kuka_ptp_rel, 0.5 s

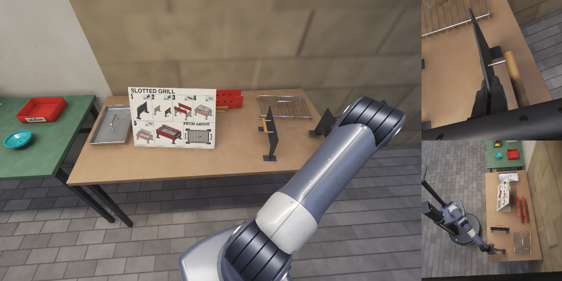R joints 69 65 44 30 52 -62, 390 -629 164, 49 -19 -85, -38 -93 -1, 2. Torso joints 541. Base. Camera 14 123 785, 61 -23 -75, -36 -93 0

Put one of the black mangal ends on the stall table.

PTP_REL {A1 0.32, A2 13.74, A3 -24.58, A4 -3.79, A5 8.64, A6 7.23}
GRIP(0.4)
